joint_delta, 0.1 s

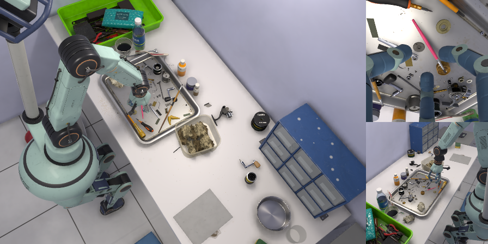R joints 1 6 135 18 26 -111, 317 29 103, 6 13 -99, -9 99 12, 35, tips 0 -28 147, 21 12 147, -21 12 147. Torso joints 197. Camera -45 -685 1513, 30 34 -89, 83 -55 7

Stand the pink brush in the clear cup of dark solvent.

R503525507539468453478t500511496i483490492m517490492
